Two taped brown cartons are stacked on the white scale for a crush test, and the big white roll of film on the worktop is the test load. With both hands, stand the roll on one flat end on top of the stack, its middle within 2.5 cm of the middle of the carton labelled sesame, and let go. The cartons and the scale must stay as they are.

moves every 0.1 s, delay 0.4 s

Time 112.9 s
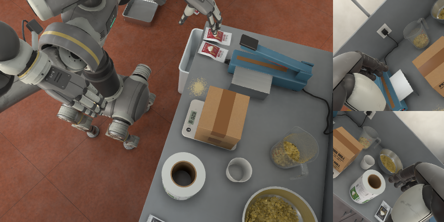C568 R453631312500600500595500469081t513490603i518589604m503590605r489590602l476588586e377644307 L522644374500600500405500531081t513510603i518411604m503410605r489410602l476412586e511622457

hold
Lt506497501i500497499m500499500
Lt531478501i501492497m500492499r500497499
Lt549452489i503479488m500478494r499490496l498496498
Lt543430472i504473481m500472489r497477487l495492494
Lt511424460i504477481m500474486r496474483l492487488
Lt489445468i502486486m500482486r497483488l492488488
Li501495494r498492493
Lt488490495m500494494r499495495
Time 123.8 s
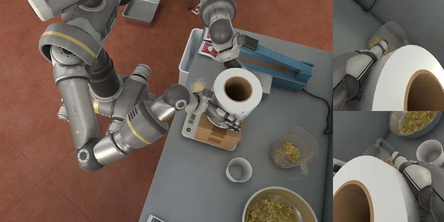C568 R552680331580523556535558426024t546588562i522618584m504629585r485622582l466603572e444690292 L556679337485522404418442499025t548413563i522381584m503371585r485378582l465393566e532671456

Rl496493507 Lt502501501l498500498
Rt502498500 Lt499500501l498500497
R504500511t499500500i500500499l496492507 L490500487l499500497
R502499506l495492507 L493500491t498500501
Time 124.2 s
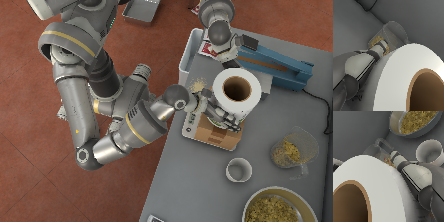C568 R551681331580523555535557426025t548587561i522618584m504629585r485622582l469603572e444690292 L556681338485522404418443499025t548413562i522381584m503371585r485378582l467393567e532672456

R497498496t498501500l494493506 L500500500i500499499l500501500
R489497484t497501500i501503496 L508499513t498499500l501503505e501494511
R475494481t499501500l496495504 L505494528i500498498e501493526
R460488489t499500501l501502498 L492488540l501504506e500493539
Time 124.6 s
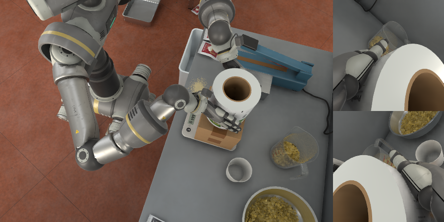C568 R551681331580524556535556425025t549586561i522618584m504629585r485622582l469603572e444690292 L556681338485522404418443500025t549414562i522381584m503371585r485378582l465393566e532672457

R452485503i500503496l503505495 L476486542l501501502e497493542
R451485515l503506494 L465486538t501500500i500499499e495492538
R454487520t499500500l502504496 L462486533e495491533
R456488521 L462487531e494491529
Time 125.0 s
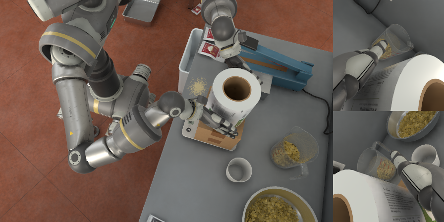C568 R546680325579524557536557426024t547587561i522617585m504629585r485622582l463597577e437689290 L558680343484523404418443500025t547413563i522380583m503371585r485378582l466395569e532671462

R464489517 L469489525t498499500e494493523
R475491512 L478491517t497499500e496494515
R487496506 L488497508
Lt499500500
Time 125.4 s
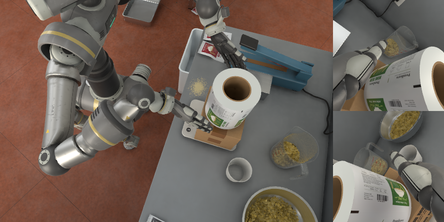C568 R525674330579524556536557426024t547587562i522618585m504629585r485622582l466602572e419682288 L544674360485524404418443499026t548413563i522379581m503371585r485378582l467396571e531668479

R500499500 L500499500t501500500
hold
hold
hold
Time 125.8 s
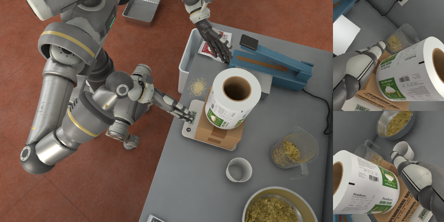C568 R514671336579524556536557426024t546587562i522618585m504629585r485622582l466603571e411678288 L534671368485524404418443499025t545412563i522379581m503371585r485378582l467396571e529665486

hold
R501500500 L500500499
hold
L501500500
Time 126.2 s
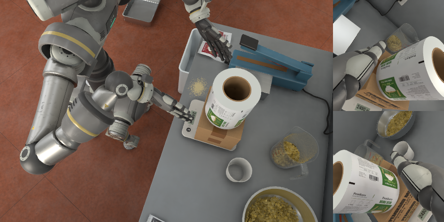C568 R514671336579524556536557426024t546587562i522618584m504629585r485622582l466603571e411678288 L534671368484524404418443499025t546413563i522379581m503371585r485378582l467396571e529665486

hold
hold
hold
hold
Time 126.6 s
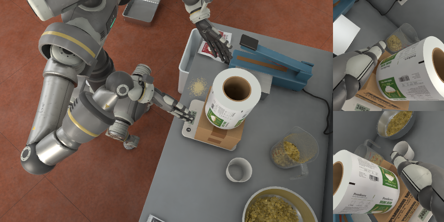C568 R514671336579524556536557426024t546587562i522618584m504629585r485622582l466603571e411678288 L534671368484524404418443499025t546413563i522379581m503371585r485378582l467396571e529665486

hold
Ri500500499
hold
hold
Ri500503496
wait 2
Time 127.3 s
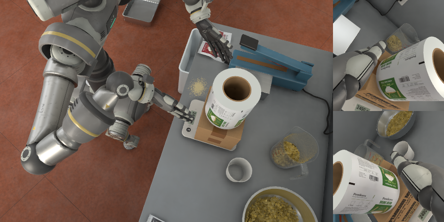C568 R514671336579524556536557426024t546587562i522618585m504629585r485622582l466603571e411678288 L534671368484524404418443499025t546413563i522379581m503371585r485378582l467396571e529665486

hold
hold
hold
hold
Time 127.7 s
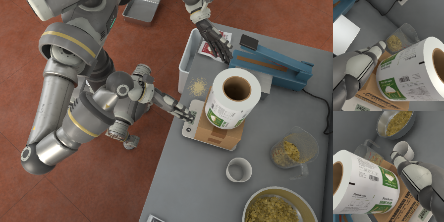C568 R514671336579524556536557426024t546587562i522618585m504629585r485622582l466603571e411678288 L534671368484524404418443499025t546413563i522379581m503371585r485378582l467396571e529665486

hold
hold
hold
hold
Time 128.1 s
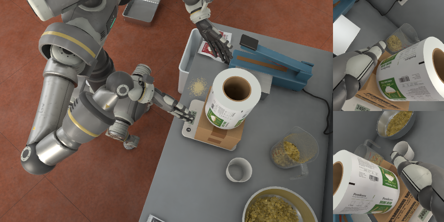C568 R514671336579524556536557426024t546587562i522618585m504629585r485622582l466603571e411678288 L534671368484524404418443499025t546413563i522379581m503371585r485378582l467396571e529665486

done
